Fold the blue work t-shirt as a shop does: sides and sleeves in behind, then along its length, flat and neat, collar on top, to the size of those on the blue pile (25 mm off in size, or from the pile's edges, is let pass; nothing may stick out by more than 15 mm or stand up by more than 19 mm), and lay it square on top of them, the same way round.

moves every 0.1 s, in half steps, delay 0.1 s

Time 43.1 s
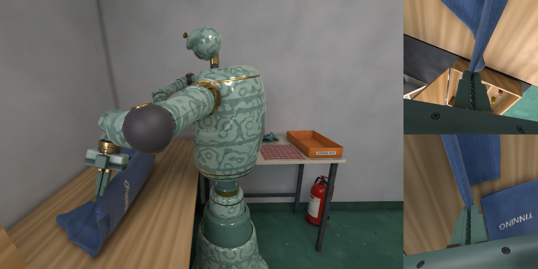C518 R421585530476597501403476503004e478511584 L416585373476591467597524497004e473523333

R489498505500502500500 L486498507 B494500502
R490500507 L483498506500502500500 B493499503
R488498508 L481500507 B491499503
R487498511 L479498508 B490500503
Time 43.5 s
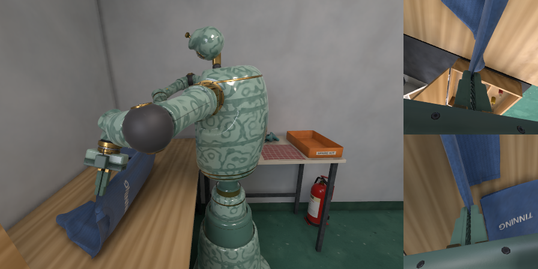C518 R421585530476597501403476503004e479511583 L416585373476591467597524497004e473523333

R485498510500502500500 L478498509 B490500503
R483498511 L473500509500502500500 B489499504
R479500512500502500500 L470500512 B488499505
R480498514 L470498512e466492512 B487500505
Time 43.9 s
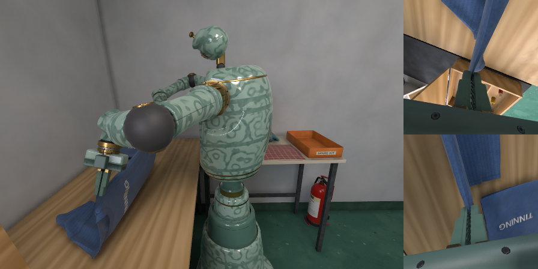C518 R421585530476597501403476503004e481511581 L416585373476591467597524497004e473523334

R479498512500502500500 L470498512500502500500 B486500505
R477498512 L466498512 B485499505
R476500514500502500500 L464500513500502500500 B485499505
R476498519 L463498516 B485499505
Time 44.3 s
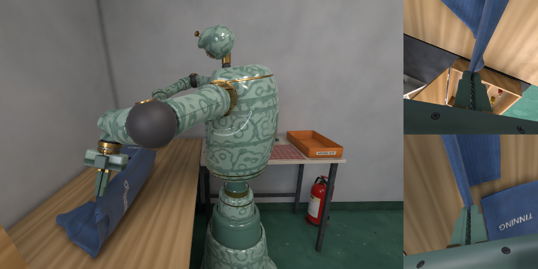C518 R421585529476597501403476503004e484512578 L416585373477591467597524498004e474521334

R475498517501504502500 L463498516500504500500 B484499505
R474498515 L461498515 B483499506
R475498517 L461498515 B483500506
R473498518500502500500 L461498515498502501500 B483500506
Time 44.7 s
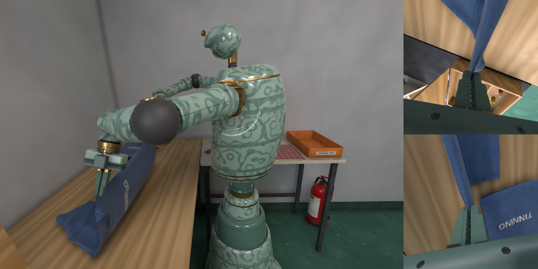C518 R421585530475597501403475503004e488512575 L416585373477591467597524498004e476521336

R470500517 L457498517498504501500 B482499506
R470498517500504500500 L457498517 B482499507
R473496518 L460498518501502502500 B482499507
R473498518500502500500 L459498516501502502500 B482499506
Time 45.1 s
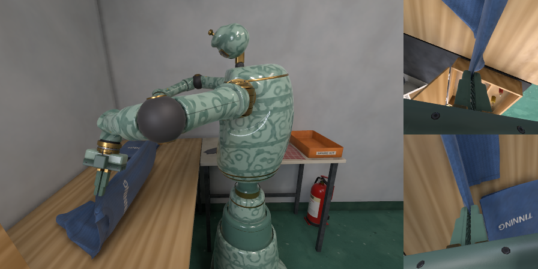C518 R421585530476597501403476503004e491513571 L416585373477591466597524497004e478520338

R472500516500502500500 L458500514500504500500 B482499506
R473498518 L459498516 B483499506
R473498518500502500500 L459498516500502500500 B483499506
R473498518501504502500 L459498516 B483499506
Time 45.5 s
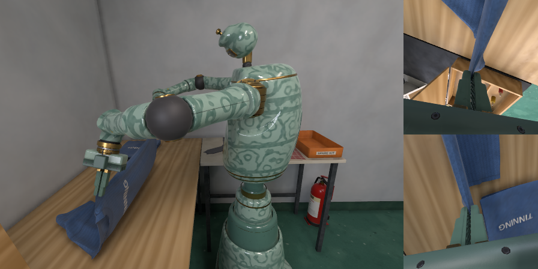C518 R421585530476597500403476503004e494514566 L416585373477591466597524497004e481520341

R473498518 L461498515501502502500 B483499506
R474498515 L463498516500504500500 B483499506
R474498515500502500500 L463498516 B484500506
R477498516 L462498514498502501500 B484500506
